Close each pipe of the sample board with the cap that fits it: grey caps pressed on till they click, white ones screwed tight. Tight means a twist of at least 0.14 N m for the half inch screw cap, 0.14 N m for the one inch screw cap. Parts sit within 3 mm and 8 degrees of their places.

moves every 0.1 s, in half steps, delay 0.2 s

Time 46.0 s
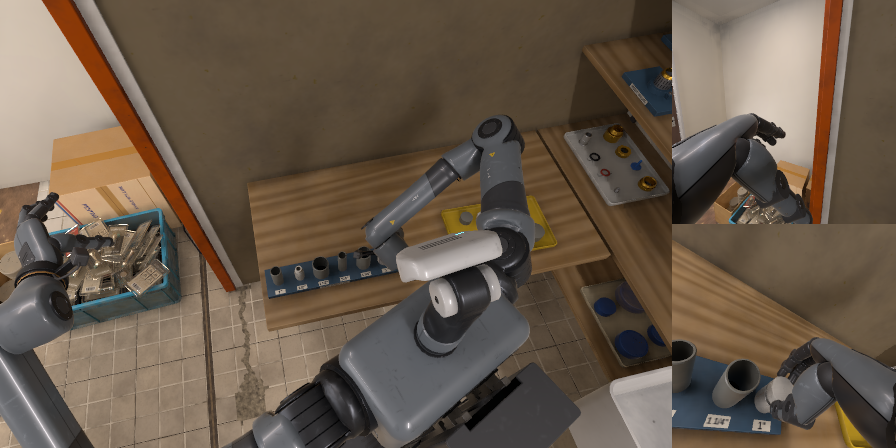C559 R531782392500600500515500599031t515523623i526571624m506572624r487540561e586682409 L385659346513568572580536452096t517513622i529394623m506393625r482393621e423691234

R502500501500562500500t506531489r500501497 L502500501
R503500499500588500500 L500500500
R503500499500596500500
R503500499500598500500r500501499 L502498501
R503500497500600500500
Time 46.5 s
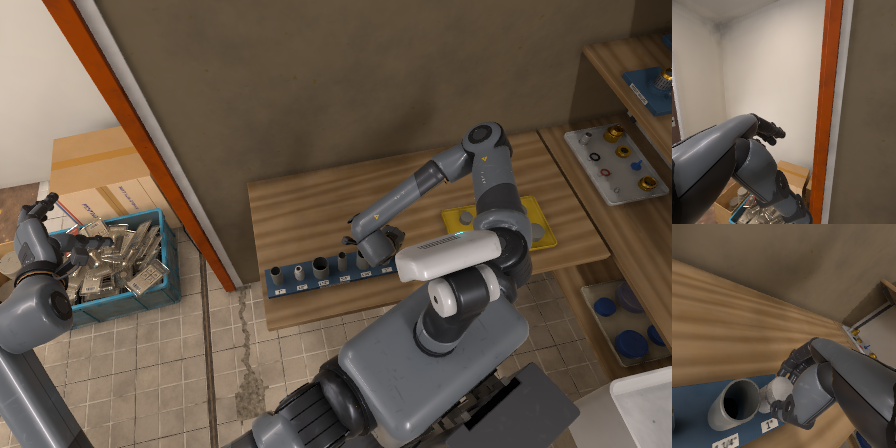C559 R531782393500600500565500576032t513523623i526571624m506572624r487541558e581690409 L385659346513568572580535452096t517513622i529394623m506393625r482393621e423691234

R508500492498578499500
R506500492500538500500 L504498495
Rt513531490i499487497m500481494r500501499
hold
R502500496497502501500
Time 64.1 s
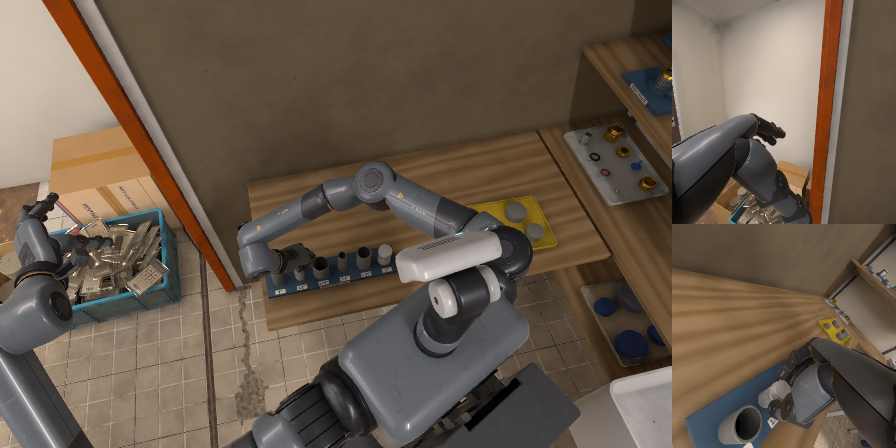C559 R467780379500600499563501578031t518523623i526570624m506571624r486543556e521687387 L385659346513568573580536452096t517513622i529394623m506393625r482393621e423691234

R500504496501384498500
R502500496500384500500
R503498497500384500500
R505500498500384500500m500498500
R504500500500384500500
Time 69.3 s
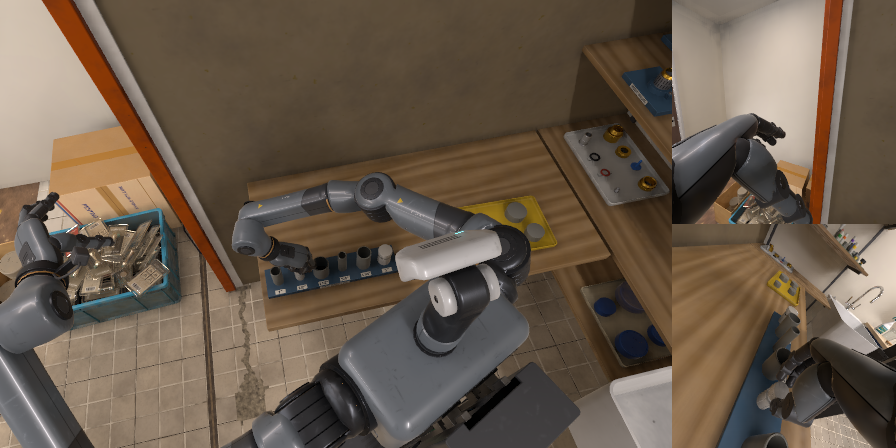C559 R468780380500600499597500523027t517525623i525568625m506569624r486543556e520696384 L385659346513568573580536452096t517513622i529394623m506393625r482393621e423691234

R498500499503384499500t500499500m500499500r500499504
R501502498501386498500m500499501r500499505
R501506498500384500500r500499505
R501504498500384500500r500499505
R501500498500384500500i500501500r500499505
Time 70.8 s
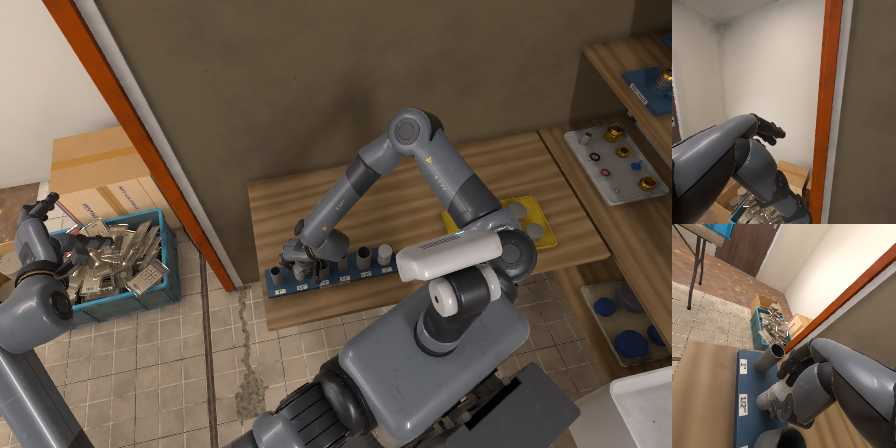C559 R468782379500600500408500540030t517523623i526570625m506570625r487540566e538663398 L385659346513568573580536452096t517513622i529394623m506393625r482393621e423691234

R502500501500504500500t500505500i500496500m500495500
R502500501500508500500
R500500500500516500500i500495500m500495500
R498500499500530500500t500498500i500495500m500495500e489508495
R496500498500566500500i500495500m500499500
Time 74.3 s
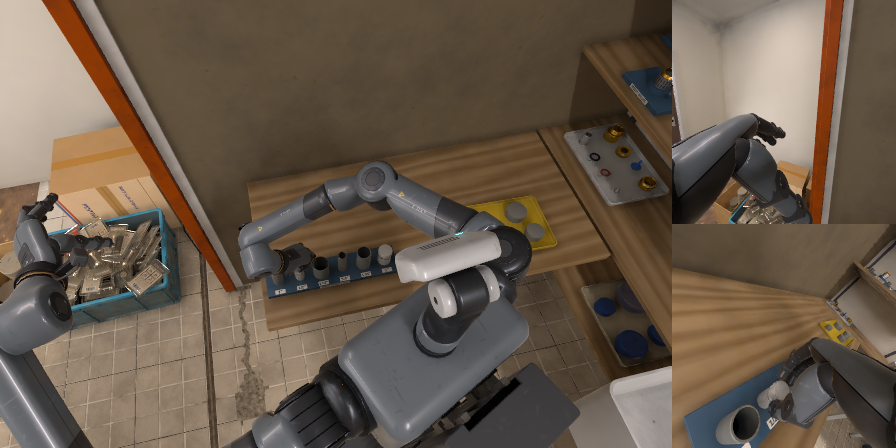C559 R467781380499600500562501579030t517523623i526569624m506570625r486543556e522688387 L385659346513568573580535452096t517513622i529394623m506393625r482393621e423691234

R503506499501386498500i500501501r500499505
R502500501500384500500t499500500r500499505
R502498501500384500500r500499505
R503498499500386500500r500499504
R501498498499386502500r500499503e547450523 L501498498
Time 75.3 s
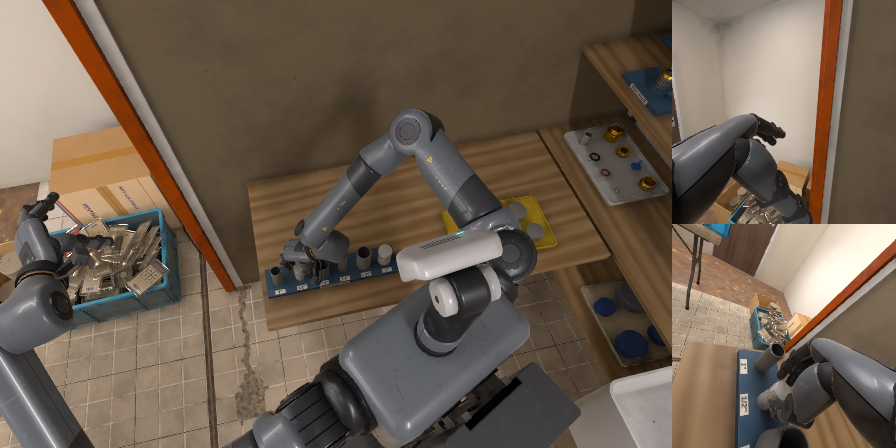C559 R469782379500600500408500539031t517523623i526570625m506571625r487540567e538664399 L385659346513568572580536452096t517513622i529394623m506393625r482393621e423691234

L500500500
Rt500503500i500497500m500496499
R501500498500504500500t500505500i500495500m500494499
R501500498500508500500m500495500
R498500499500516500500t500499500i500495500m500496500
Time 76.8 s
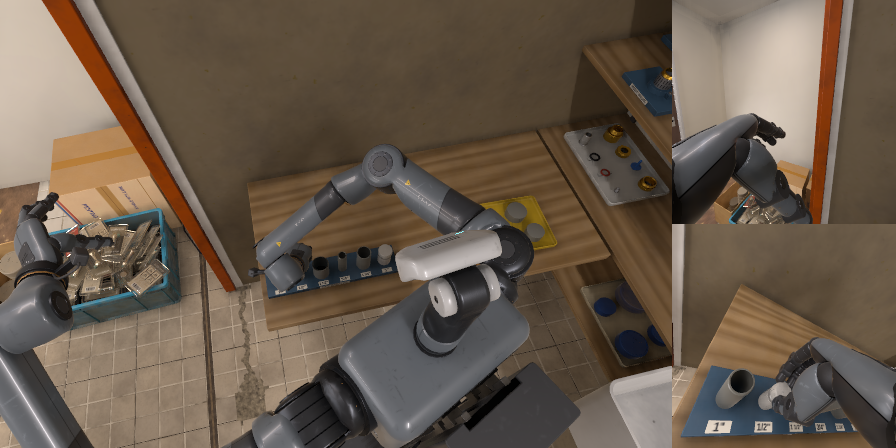C559 R468782380500600500542500591018t515529623i525563624m506565624r487540561e523686389 L385659346513568572580536452096t517513622i529394623m506393625r482393621e423691234

R501500498500616500500t506531487i499484494m500483492r500501498
R503500499499618502500t506529488m500483493
R503502499499616502500t505528489i499485494m500484493r500501499
R503502499499616502500r500501499
R503502499500608500500r500501499
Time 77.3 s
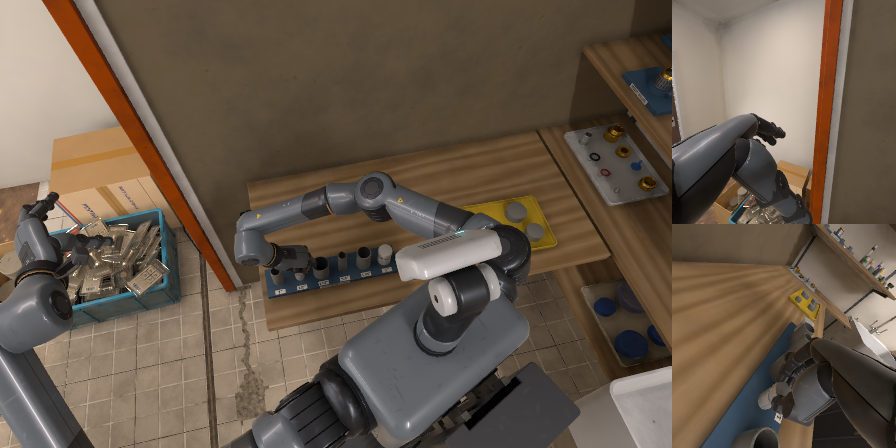C559 R468782380500600500600500492019t517529623i525564624m506565624r487542557e521700383 L385659346513568572580536452096t517513622i529394623m506393625r482393621e423691234

R503502499498568499500t504529489i499484495r500501499
Rt504530488i499484494m500484493
hold
hold
R498502499502496501500t502516495i499492498m500492497
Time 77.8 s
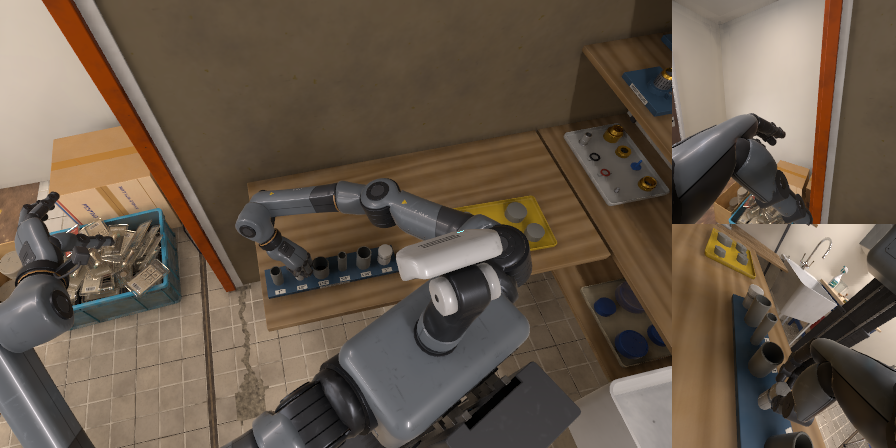C559 R468782380501600499588499453018t516529623i525563624m506564624r486543556e524705384 L385659346513568572580536452096t517513622i529394623m506393625r482393621e423691234

R498500499502492501500t500501500i500500501m500499500
R498494499500482500500t500499500i500501500m500501500
R498490499500466500500t500499500i500501500m500501500
R496490498501432503500t500499499i500501499m500502499
R496494498501400503500t500498499i500502499m500502499
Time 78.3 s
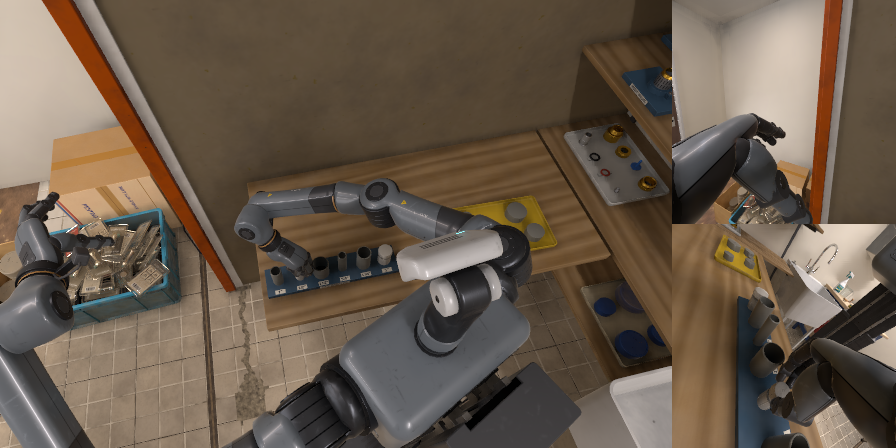C559 R468781380501600499594499465023t517526623i525566625m506567625r486543556e522703383 L385659346513568572580536452096t517513622i529394623m506393625r482393621e423691234

R498498499502384501500t500496500i500502499m500503500
R498500499503382499500
R497500501501382498500i500501500m500501500
R500502500501384498500r500500501
R500506500502384501500r500499502
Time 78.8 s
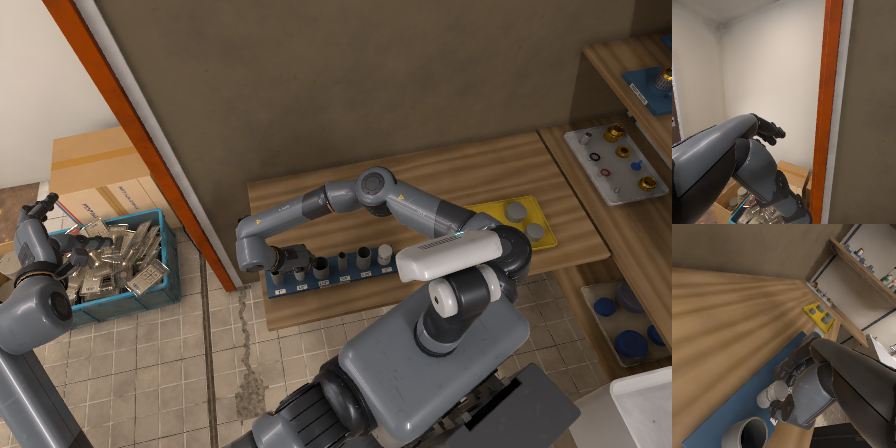C559 R467780379500600500578500562030t517523623i526569624m506570624r486543556e521692386 L385659346513568573580536452096t517513622i529394623m506393625r482393621e423691234

R501508498500386500500r500499504
R503506499500386500500
R503502499500384500500r500499504
R503500499500384500500t500501500r500499505
R503498499500384500500m500500501r500499505
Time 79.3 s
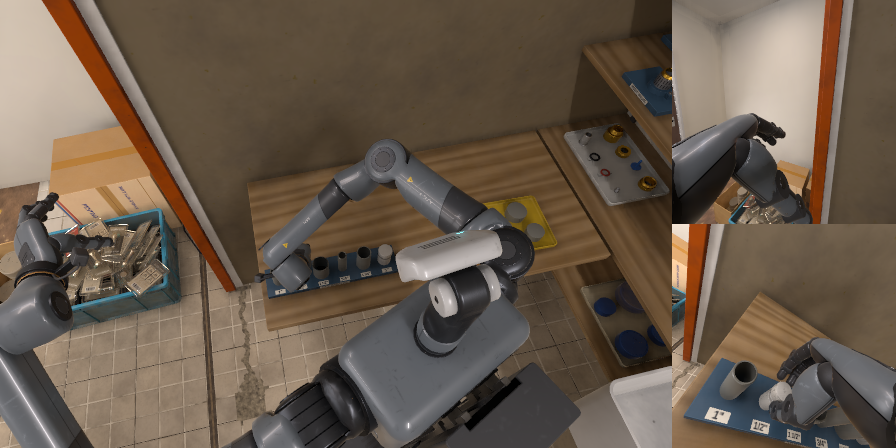C559 R468782379500600500480500598030t517523623i526569624m506570624r487541561e528677394 L385659346514567573580536452096t517513622i529394623m506393625r482393621e423691234

R503498499500384500500i500501501
R503496499499392502500r500500502e541454516
R502496501499432502500
hold
R499500502500498500500
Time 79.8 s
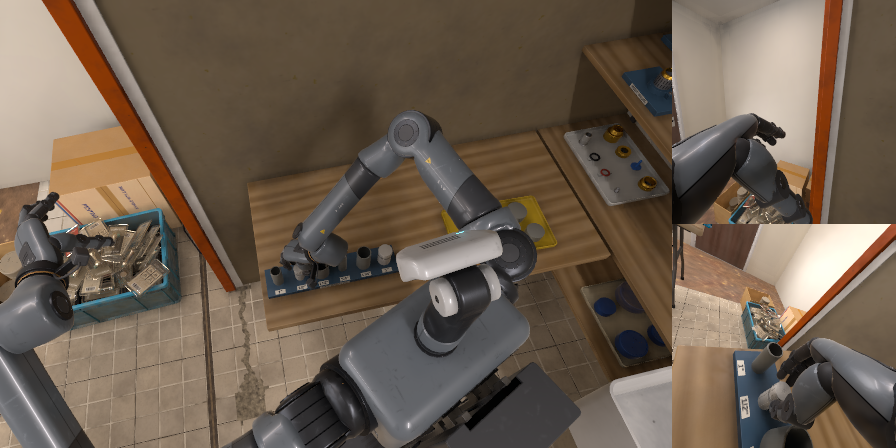C559 R469782379500600500409500541030t517523623i526570625m506570625r487540566e538664399 L385659346513568572580536452096t517513622i529394623m506393625r482393621e423691234

hold
Rt500502501i500496500m500496500
R497498501499504502500t500507501i499494500m500494500
R498498499500510500500t500504500i499493499m500494499
R500500500500522500500t500501500i500496500m500497500
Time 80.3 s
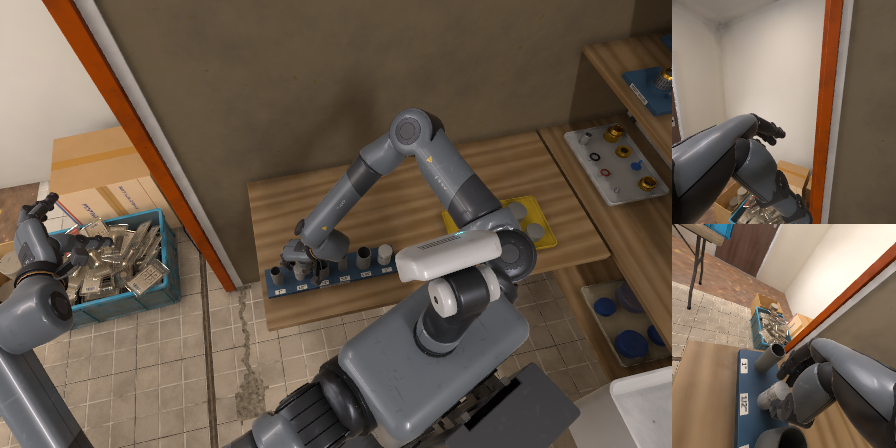C559 R468782379500600500409500541025t517526624i525567625m506567625r487540566e538664399 L385659346513568572580536452096t517513622i529394623m506393625r482393621e423691234

R498500499500538500500t502516496i499493498m500492497r500500499
R496500498500572500500t504532488i499486495m500486493r500500497
R496500500500602500500t506541480i498481492m500481490e460540482
R496500500500616500500t506539482i499483493m500482491r500500497
R496500500500618500500i498481493m500481491r500500497
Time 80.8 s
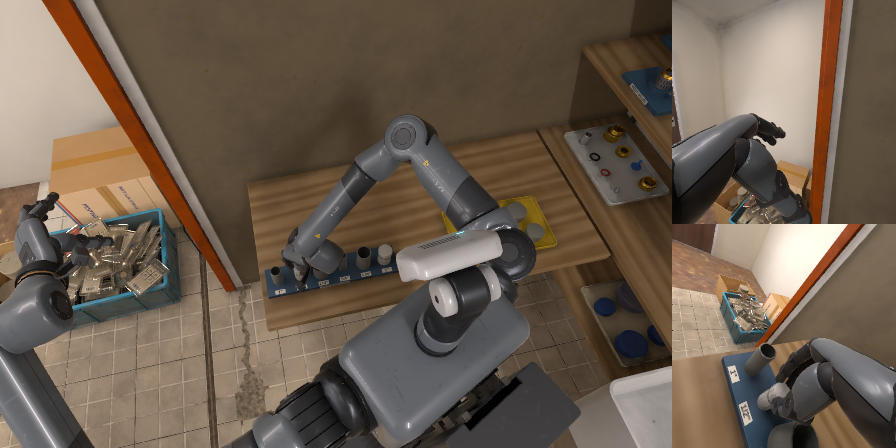C559 R468782379500600499450500587018t515529623i525563624m506564624r487541564e533671397 L385659346513568572580536452096t517513622i529394623m506393625r482393621e423691234

R497500501500618500500t507537484i499482494r500500497
R497500501500618500500t507534486i499484494m500482492r500500497
R497500501500618500500t506530488i499485495m500484494r500500497
R497500501499618502500t506527490i499487495m500486494
R500500500499618502500t505525492i499488496m500487495r500501498
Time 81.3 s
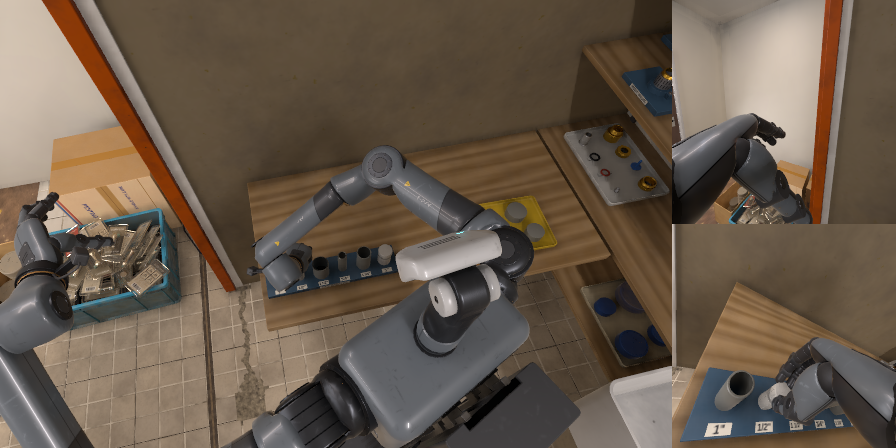C559 R468782380500600500546500589018t515529623i525563625m506565625r487541559e523687389 L385659346513568572580536452096t517513622i529394623m506393625r482393621e423691234

R500502500497620501500t505522492i499488496
R500502500497618501500t504522493i499488496r500501499
R502502501500618500500t504521493r500501499
R503502499500618500500t503525491i499486495m500486494r500501499
R502502501499610502500t503526491m500485494
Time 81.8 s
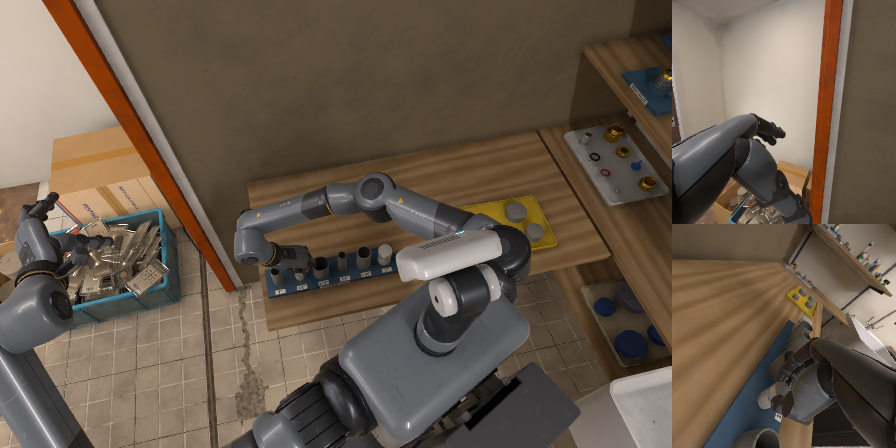C559 R468782380500600500600500500019t517529623i525564625m506565625r487542557e521701382 L385659346513568572580536452096t517513622i529394623m506393625r482393621e423691234

R502502501499568502500t503527490i499485495
Rt503528490
R500502500500504500500t504528489
R500502500500500500500
Rt503522493i499489497m500489496
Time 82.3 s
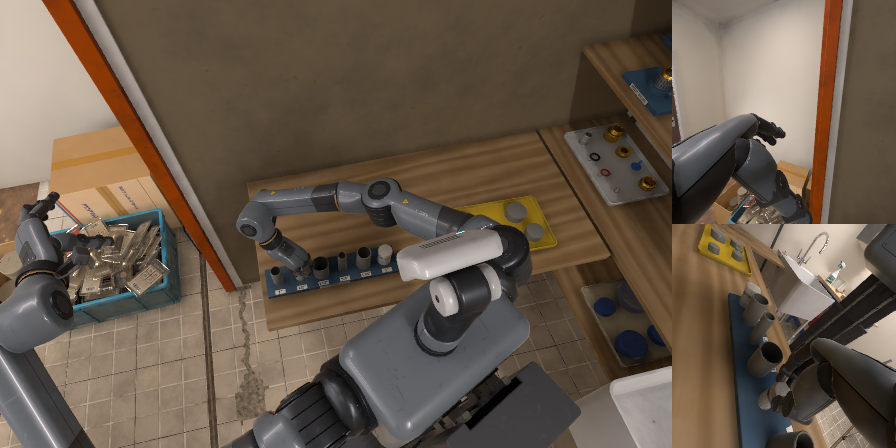C559 R468782380500600500586500449019t517529623i525563624m506564625r486543556e524705384 L385659346513568572580536452096t517513622i529394623m506393625r482393621e423691234

R500502500500496500500t501507498i500496499m500496499
R500502500500492500500t500499500i500501500m500501500
R500496500500478500500t500499500i500501500m500501500
R498488499500460500500t500499500i500502500m500502500
R496488498502428501500t500499500i500502500m500502500
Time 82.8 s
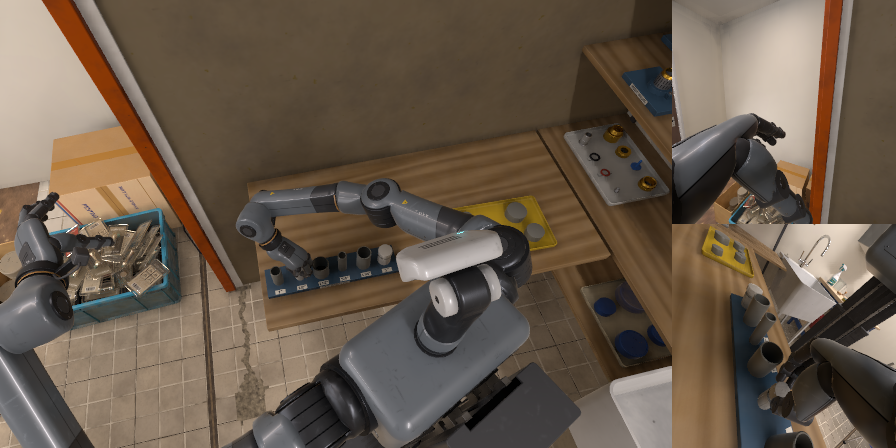C559 R468781380500600500590499456023t517526624i525565625m506566625r486543556e523705384 L385659346513568572580536452096t517513622i529394623m506393625r482393621e423691234

R496494498501398503500t500496500i500504500m500504500r500499502
R497500497500384500500t500497500i500504500r500499505
R496502498501384498500i500502500r500499505
R498500499502384501500r500499506
R500500500502384501500r500499505
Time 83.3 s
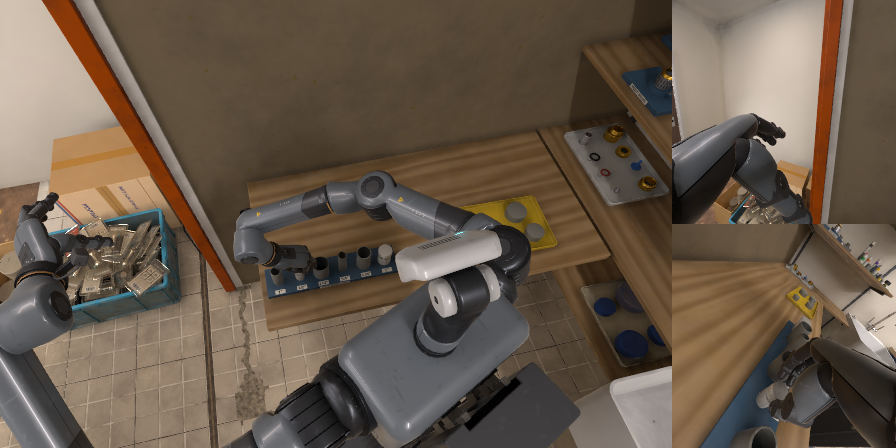C559 R467781379500600500590500543030t517523624i526570625m506570625r487541561e520695384 L385659346513568573580536452096t517513622i529394623m506393625r482393621e423691234

R501504498500386500500r500499504
R499510497501384498500
R501508498501384498500
R501502498500384500500
R503500499499384502500
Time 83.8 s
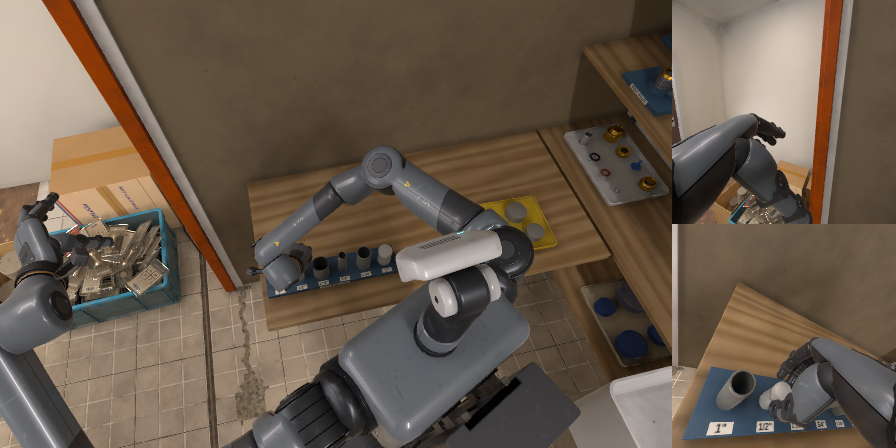C559 R467782379500600500502500600031t517523624i526570625m506571625r487540566e526680392 L385659346513568573580536452096t517513622i529394623m506393625r482393621e423691234

R505500498500386500500
R504496500500384500500
R502494501499392502500
R502494501499434502500
hold
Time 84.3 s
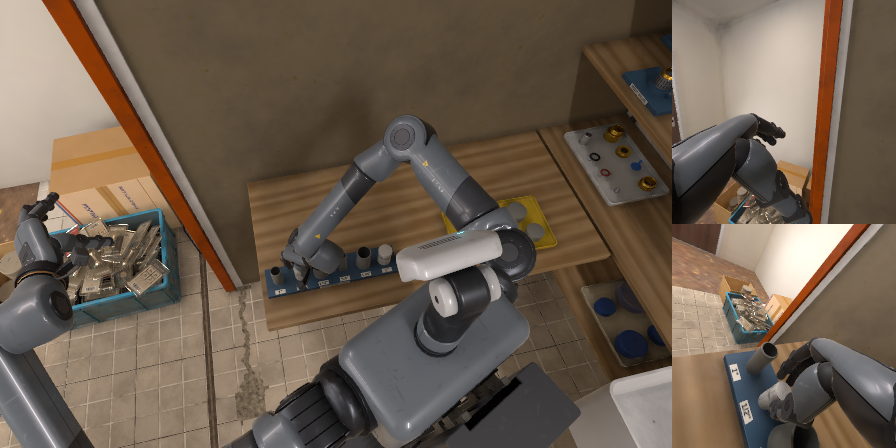C559 R468782378500600500413500549031t517523624i526570625m506571625r487540566e538666399 L385659346513568573580536452096t517513622i529394623m506393625r482393621e423691234

R497500501500498500500
hold
Rt500503500i500496500m500496499
R500500500499504502500t500505500i499494500m500494499
R500500500499508502500t500505500i499494500m500494500
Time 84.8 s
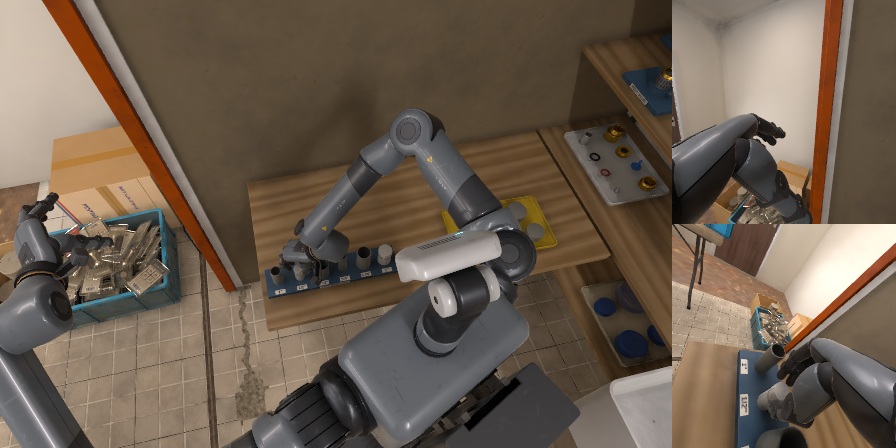C559 R468782379500600500408500540027t517525624i525568625m506568625r487540566e539665399 L385659346513568572580536452096t517513622i529394623m506393625r482393621e423691234

R500500500500522500500t500502500i500495500m500495500
R500500500498540499500t501515496i499493497m500494497r500500499
R498500499498572499500t503530488i499486494m500487493r500500497e474528491
R496500498500600500500t506540481i498481492m500482490
R496498500500614500500m500482491r500500497
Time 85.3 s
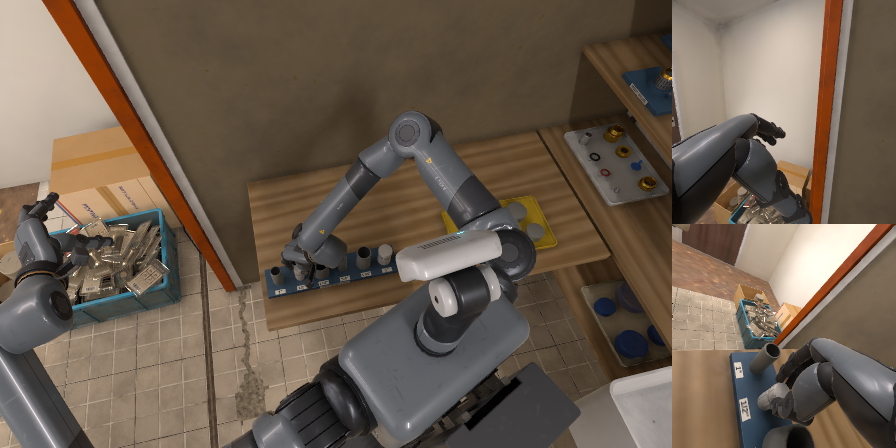C559 R468782379500600499426501568019t516528623i525563624m506565624r487540565e536669398 L385659346513568572580536452096t517513622i529394623m506393625r482393621e423691234

R496498500500618500500t507539481i498479492m500480491r500500497
R497498501500618500500r500500497
R497498501500618500500t507537482i498480492m500480491r500500497
R497500501498618499500t506535485i498481493m500481492r500500497
R500500500498616499500t506532486i499482493m500483492r500501498
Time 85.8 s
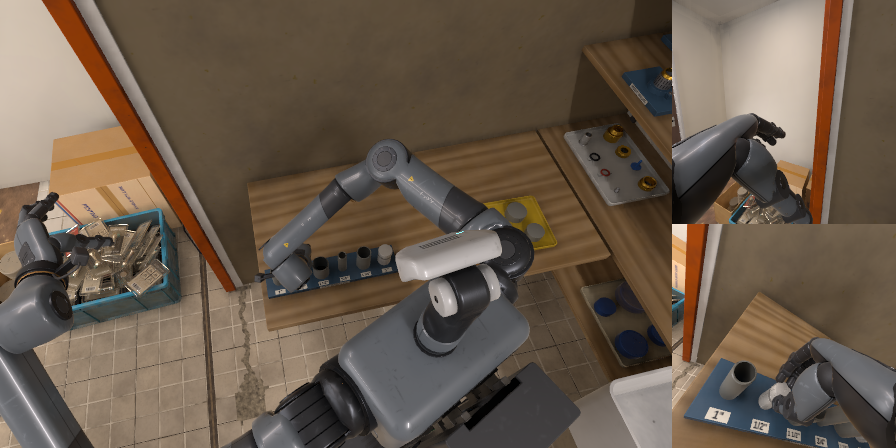C559 R468782379500600500526500597018t515530623i525563624m506565624r487540560e525684391 L385659346513568572580535452096t517513622i529394623m506393625r482393621e423691234

R500500500500618500500t506530488i499483494m500483493r500501498
R500500500500618500500t506528489i499484494m500484493r500501499
R503500499499618502500t505527490m500485494r500501499
R503500499499618502500i499485495r500501499
R503502499499616502500r500501499
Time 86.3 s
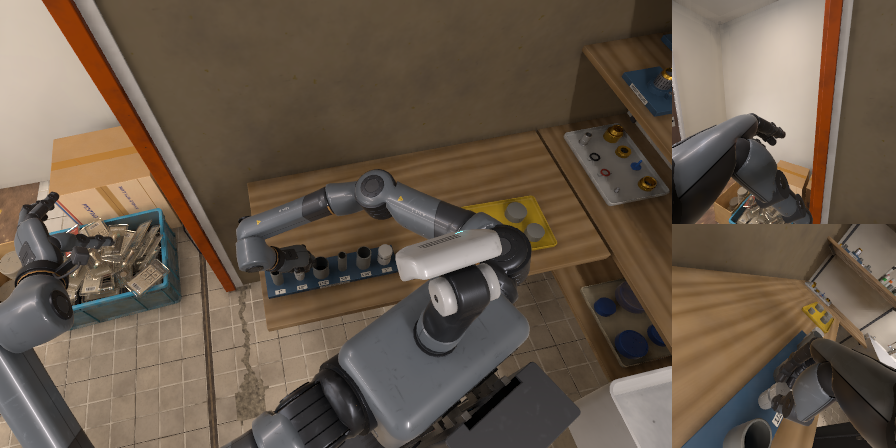C559 R468782380500600500598500521019t517529623i525564624m506565624r487541557e521699383 L385659346513568572580536452096t517513622i529394623m506393625r482393621e423691234

R503502499497608501500
R503500499498568499500
Rt504529489i499484495
hold
hold
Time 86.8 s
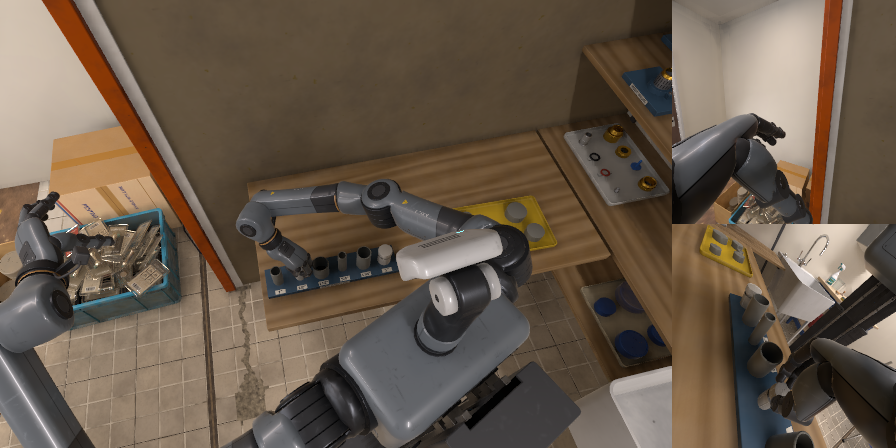C559 R468782380501600499586499449019t517529623i525563624m506564624r486542556e524706384 L385659346513568572580536452096t517513622i529394623m506393625r482393621e423691234

R498504499501496503500t503522493i499489496m500490496
R498504499501490503500t501508498i500496499m500496499
R498496499500478500500t500499500i500501500m500501500
R498488499500460500500t499499500i500501500m500501500
R496488500502426501500t499499500i500501500m500502500
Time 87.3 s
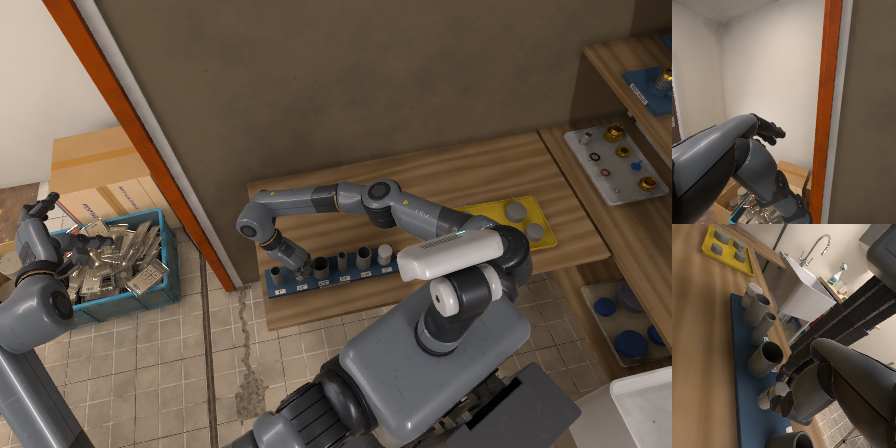C559 R468782380500600499589499455021t518527624i525564625m506565625r486542556e523705384 L385659346513568572580536452096t517513622i529394623m506393625r482393621e423691234

R496492498502396501500t499498500i500501500m500502500
R496498498500384500500t500496500i500504500m500505500r500499502
R496502498500382500500i500504499m500503500r500499505
R500502500502384501500i500503499r500499505
R500502500502384501500r500499506 L501500503
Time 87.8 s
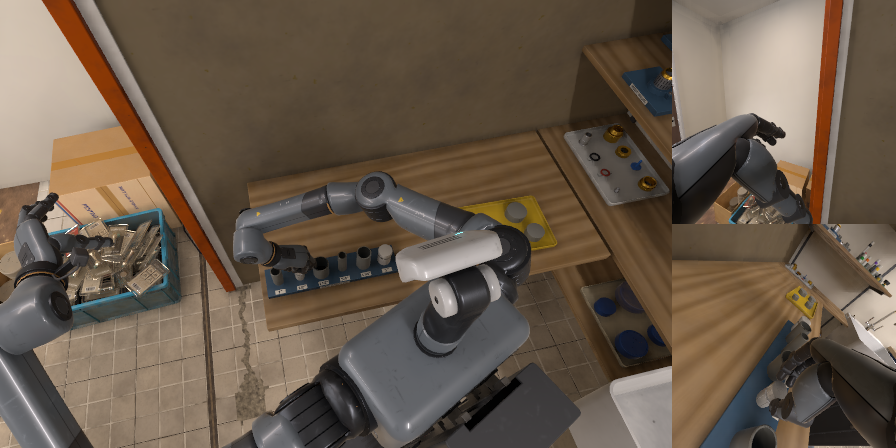C559 R467780379500600499590501543030t517523624i526570625m506570625r487541559e521696385 L385659346513568573580536452096t517513622i529394623m506393625r482393621e423691234

R500506500503382499500i500500501r500499505
R501512498503384499500t500501500i500499500r500499504
R501508498500384500500i500499500
R503502499500386500500r500500501
R503498499500384500500
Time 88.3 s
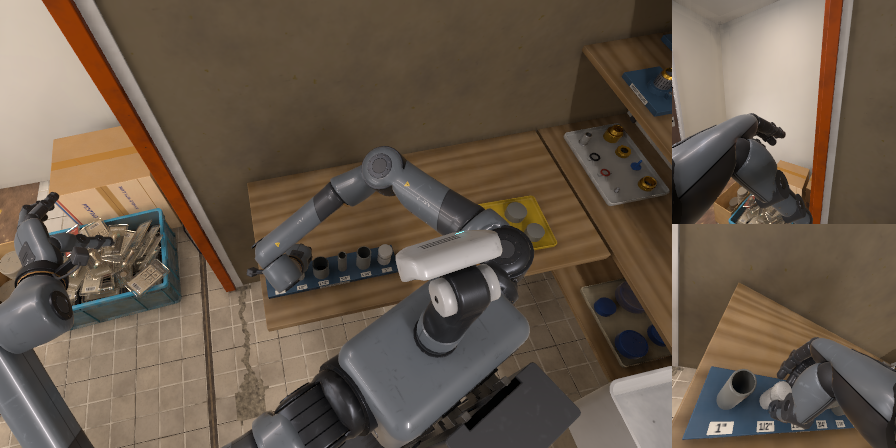C559 R467783379500600500503500600030t517524623i526570625m506570625r487540566e526681392 L385659346513567573580536452096t517513622i529394623m506393625r482393621e423691234

R503500497500384500500 L500500500
R503500499500382500500
R504498502500392500500
R504498502499434502500
R501500503499476502500
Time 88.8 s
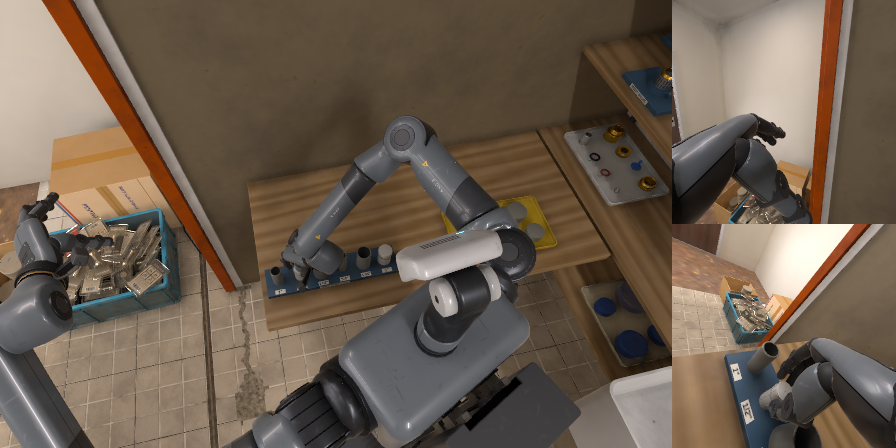C559 R468783378501600500413500550030t517524623i526570625m506570625r487540566e538667399 L385659346513568573580536452096t517513622i529394623m506393625r482393621e423691234

R497500501
hold
hold
hold
R499500502500504500500t500504500i500495500m500495500
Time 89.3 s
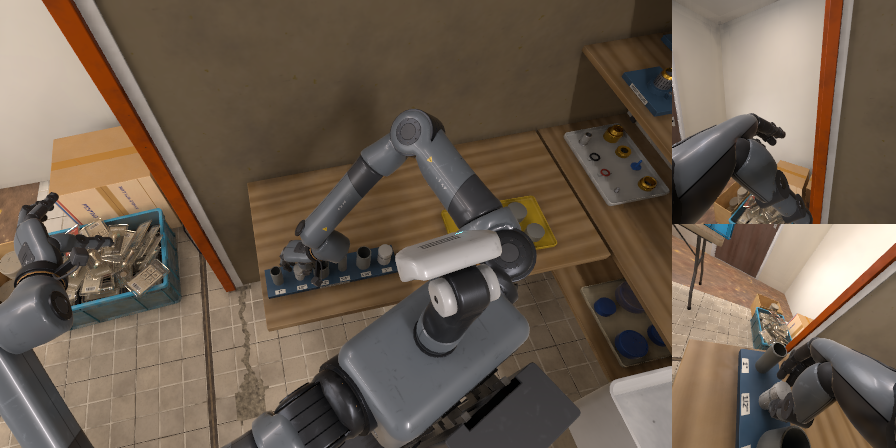C559 R468783378500600500408500540030t517524623i526570625m506570625r487540566e539666399 L385659346513568573580536452096t517513622i529394623m506393625r482393621e423691234

R499500502500508500500
R497500501500518500500t500504500i500495500m500495500
R498500499500526500500t499499500i500495500m500495500
R498500499500530500500t500499500i500495500m500500499
R500500500500528500500t500501500i500499500m500499500
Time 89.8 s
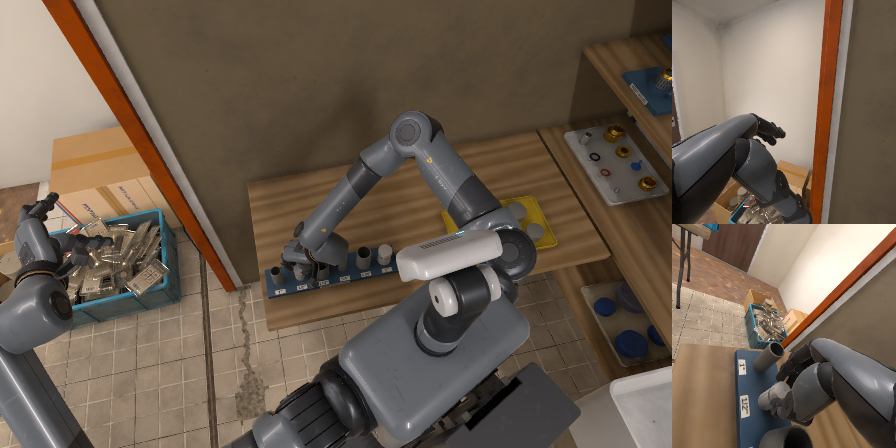C559 R468783379500600500415500553023t516525624i525564625m506565625r487540566e538667399 L385659346513568572580536452096t517513622i529394623m506393625r482393621e423691234

R501500498500518500500t502514497i500496499m500494498r500500499
Rt503525492i499491496m500488495r500500497
Rt503524492i499490496m500488495
Ri499490497m500487495r500500497
R499498502500504500500t502522493r500500497
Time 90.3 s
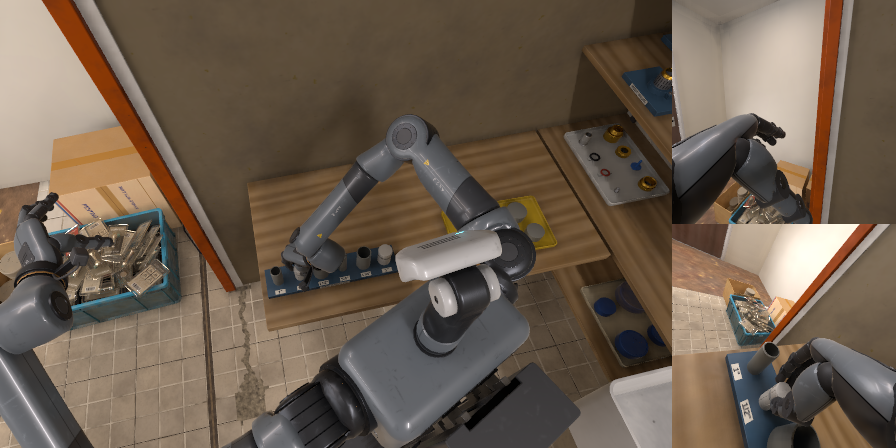C559 R468783378500600500422500562019t517528623i525562624m506565625r487540564e537669399 L385659346513568572580536452096t517513622i529394623m506393625r482393621e423691234

R499498502500528500500r500500497
R499498502500552500500r500500497
R499500502500564500500
R500500500500560500500t503526491i499489496m500486494r500501497
R500498500500538500500t503529489i499488495m500484493
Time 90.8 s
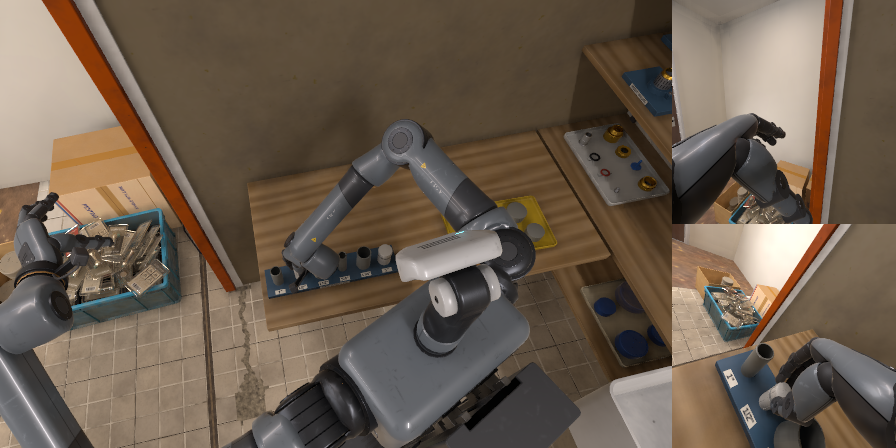C559 R468783379500600500451500587019t516528623i525561624m506565625r487540559e533674397 L385659346513568572580536452096t517513622i529394623m506393625r482393621e423691234

Rt504531488i499486495m500482492
R503498499t503528490i499488496m500484493r500501499
R503498499500500500500t503522493i499492497m500487494 L504498500
R503498499500508500500t503525491i499490496m500485493r500501499 L503498499
R500500500498548499500t503528490i499488496m500483493r500501499
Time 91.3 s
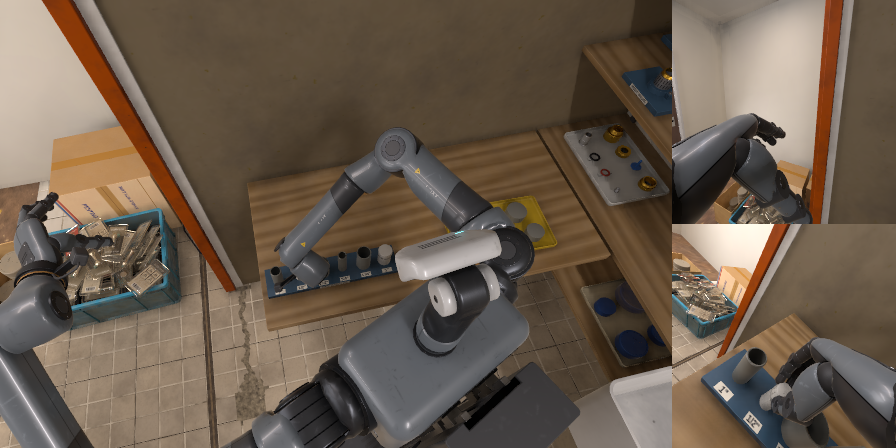C559 R467783379500600500461500592018t516528623i525561624m506565625r487542557e531676396 L385659346513568572580535452096t517513622i529394623m506393625r482393621e423691234

R500500500498584499500t504531488i499486495m500482492
R503498499500564500500t504528490i499488496m500483493
R503498497500524500500t505529489m500482492
R503498497500504500500t506530488i499488495m500480491
hold
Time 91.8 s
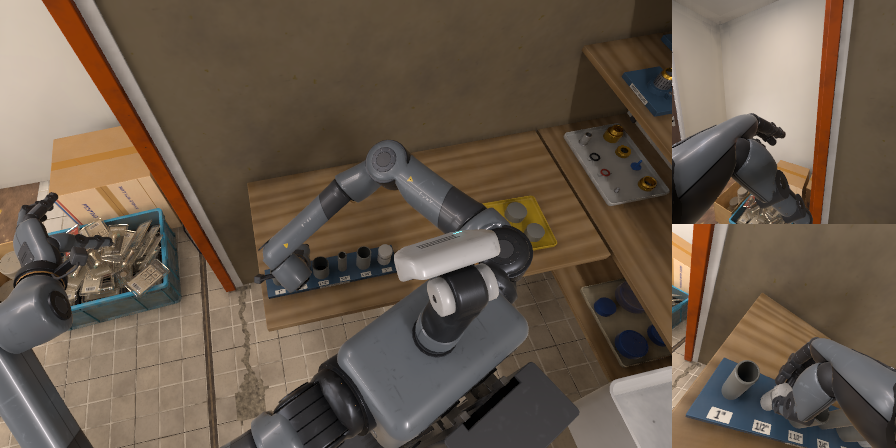C559 R467783379500600500503500600017t515529623i525560624m506566625r486543556e527682393 L384659346514568572580535452096t517513622i529394623m506393625r482393621e423691234

R505500498500504500500 L503498497
R503500497500524500500
R503498497498540499500
R503498497498530499500
hold
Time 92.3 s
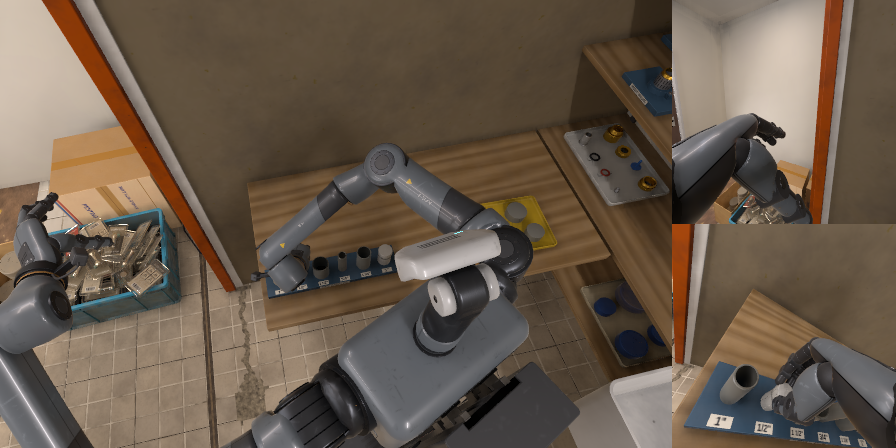C559 R467783380500600500519500598017t515529623i525559624m506566625r486543556e525685391 L385659346513568572580535452096t517513622i529394623m506393625r482393621e423691234

hold
hold
R506500496500524500500
R506500496500544500500
R504498495500534500500
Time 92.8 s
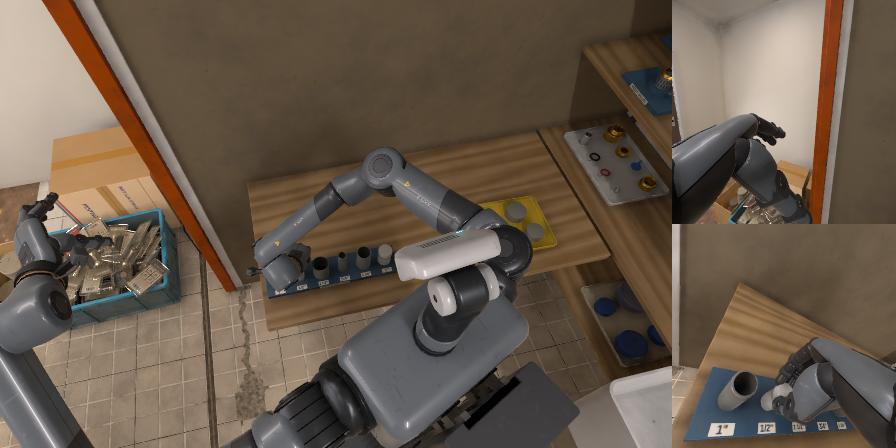C559 R467783380500600500529500596017t514529623i525559624m506566625r486543556e524686390 L385659346513568572580535452096t517513622i529394623m506393625r482393621e423691234

R505498493t508530488i499490496m500479490
hold
Rt502525489m500478489
R508500492498506499500
R508500492498532499500
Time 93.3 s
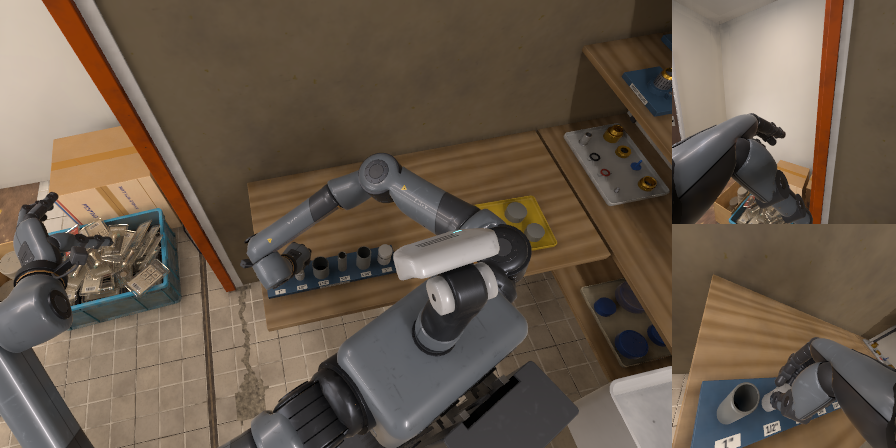C559 R466783380500600501543499590012t520533622i524557623m506566625r486543556e523688389 L384659346514568572580535452096t517513622i529394623m506393625r482393621e423691234

R508500492498554499500t500525490
R509500489498540499500t497522492i499493498m500476489
Rt498520491i499493497m500480492
R509498480497502501500
Rt497519491i499490496m500482492
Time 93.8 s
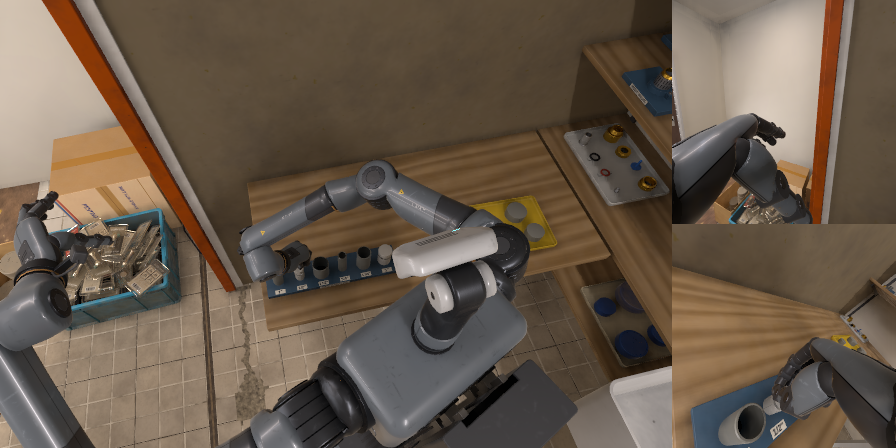C559 R466783382500600501566499575000t523542620i524554622m506563624r486543556e522692387 L384659347514568572580535452096t517513622i529394623m506393625r482393621e423691234

R506500481t498518491i499491497m500482492
R502500495t497510496i500497499m500487495r500499503
R498498505t494493501i501508501m500499498r500497506
R498498505t494482503i501516502m500508500r500499506
Rt494479503i501515502m500510500r500499506
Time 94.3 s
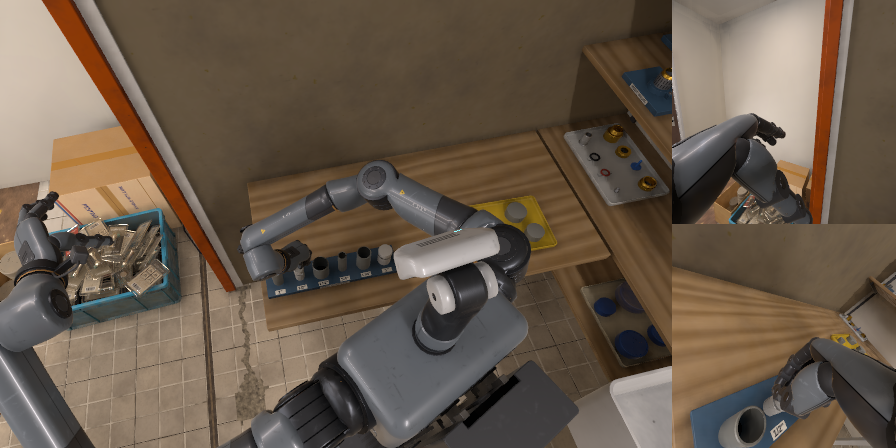C559 R466783383500600500567500574001t522541620i524556623m506562624r487541559e522692387 L385659346514568572580535452096t517513622i529394623m506393625r482393621e423691234

Rt495481502m500508501r500500505
Rt497490501m500503500
Rt500499500r500500502
Rt501503500 L502500501
R500490500 L502500501
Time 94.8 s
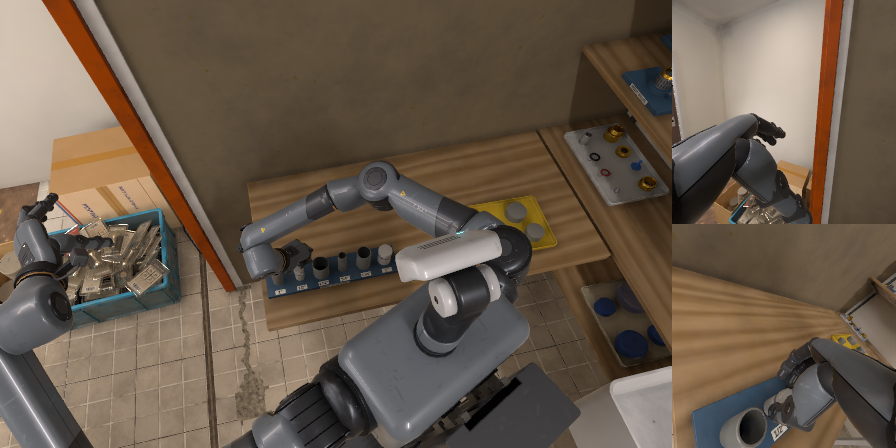C559 R466783383500600500567500575036t516519623i526571624m506572624r487540566e522692387 L385659346513568572580536452096t517513622i529394623m506393625r482393621e423691234

R498476499
R500460500 L501498498
R500448500
R500442500
R502446501
